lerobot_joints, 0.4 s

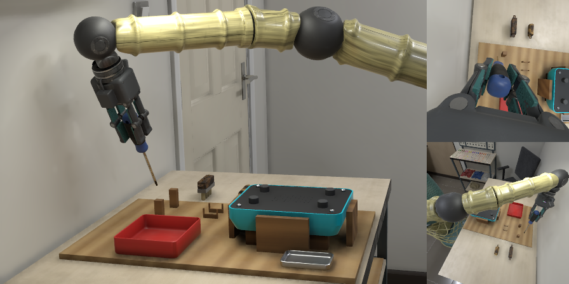R joints 112 -1 60 39 -71 -110 -44, 944 -30 1063, -13 -44 -89, -97 26 1, 30. Torso joints 529. Base. Camera 394 1362 1339, 25 -95 -20, -97 -25 -4
{"j1.pos": 111.9, "j2.pos": -1.4, "j3.pos": 59.8, "j4.pos": 39.2, "j5.pos": -70.7, "j6.pos": -109.8, "j7.pos": -44.0, "grip.pos": 27, "t1.pos": 529.0, "forward.pos": 0.0, "left.pos": 0.0, "turn_left.pos": 0.0}

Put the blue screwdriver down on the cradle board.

{"j1.pos": 109.8, "j2.pos": -2.9, "j3.pos": 55.6, "j4.pos": 40.6, "j5.pos": -72.4, "j6.pos": -105.1, "j7.pos": -47.3, "grip.pos": 0, "t1.pos": 529.3, "forward.pos": 0.0, "left.pos": 0.2, "turn_left.pos": 0.0}
